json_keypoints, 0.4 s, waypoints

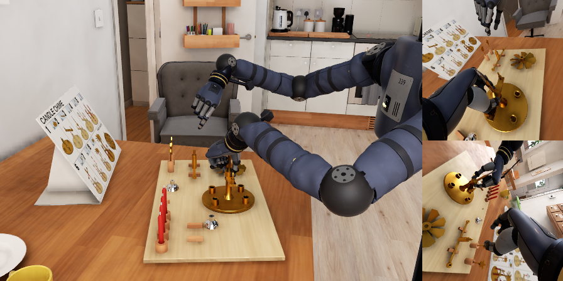R 627 -236 186, 43 3 -90, 9 99 8, 19, tips 15 23 124, 16 70 125, 7 43 75, -10 40 66, -21 39 59. L 543 -35 109, -14 -24 -96, -72 69 -6, 8, tips 16 -31 124, 16 -64 125, 6 -44 66, -10 -41 58, -21 -40 53. Base. Camera 582 1019 592, 1 -94 -35, -100 -1 1
{"right": {"points": [575.0, -239.8, 293.9, 624.8, -255.2, 184.1, 628.2, -216.9, 187.0], "thumb": [15.1, 23.3, 124.3], "index": [15.5, 70.4, 125.2], "middle": [6.5, 43.2, 74.7], "ring": [-9.6, 40.2, 65.6], "little": [-20.9, 39.0, 59.2]}, "left": {"points": [559.4, -7.3, 224.1, 532.4, -25.7, 107.7, 552.8, -45.3, 109.6], "thumb": [16.1, -30.7, 124.0], "index": [15.7, -63.6, 125.2], "middle": [6.3, -44.4, 66.1], "ring": [-9.7, -40.5, 58.1], "little": [-21.4, -40.2, 52.9]}, "base": [0.0, 0.0, 0.000]}

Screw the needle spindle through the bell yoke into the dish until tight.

{"right": {"points": [574.9, -240.0, 294.0, 624.7, -255.4, 184.1, 628.1, -217.0, 187.1], "thumb": [15.3, 23.0, 124.3], "index": [15.5, 70.5, 125.1], "middle": [6.5, 43.2, 74.8], "ring": [-9.7, 40.3, 65.5], "little": [-20.6, 39.1, 59.1]}, "left": {"points": [574.6, -25.0, 222.8, 541.7, -26.9, 107.0, 544.4, -46.7, 108.3], "thumb": [16.3, -41.8, 121.0], "index": [17.2, -51.5, 122.1], "middle": [6.3, -45.4, 63.0], "ring": [-9.7, -41.9, 56.4], "little": [-21.3, -40.9, 51.3]}}
